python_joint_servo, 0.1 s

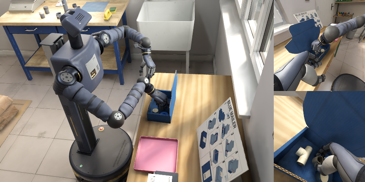R joints 59 10 -81 97 23 -88 78, 514 62 815, 0 0 -100, 100 6 0, 21, tips 15 31 124, 24 67 125, 6 67 125, -10 42 56, -22 42 51. L joints 18 72 -20 132 93 -61 24, 364 185 941, -33 -40 -85, -85 52 9, 32, tips 15 -23 124, 21 -70 125, 4 -71 125, -12 -71 122, -27 -73 109. Torso joints 657. Base. Camera 820 -1061 1961, -29 70 -65, 95 31 -9
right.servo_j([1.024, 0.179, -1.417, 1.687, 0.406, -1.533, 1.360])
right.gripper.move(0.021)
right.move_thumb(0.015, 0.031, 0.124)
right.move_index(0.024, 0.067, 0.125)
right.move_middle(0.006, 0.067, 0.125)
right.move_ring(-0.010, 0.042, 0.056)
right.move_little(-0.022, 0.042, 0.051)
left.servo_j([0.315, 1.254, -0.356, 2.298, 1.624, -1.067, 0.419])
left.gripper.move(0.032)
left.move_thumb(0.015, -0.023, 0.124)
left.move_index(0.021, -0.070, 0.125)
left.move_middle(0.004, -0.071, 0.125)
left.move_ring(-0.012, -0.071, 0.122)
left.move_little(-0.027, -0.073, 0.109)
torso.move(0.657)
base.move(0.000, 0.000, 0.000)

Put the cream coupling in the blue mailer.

right.servo_j([1.023, 0.179, -1.418, 1.685, 0.404, -1.531, 1.361])
right.move_thumb(0.015, 0.030, 0.124)
right.move_index(0.024, 0.068, 0.125)
right.move_middle(0.006, 0.068, 0.125)
right.move_ring(-0.010, 0.041, 0.056)
left.move_thumb(0.015, -0.024, 0.124)
left.move_little(-0.027, -0.072, 0.109)
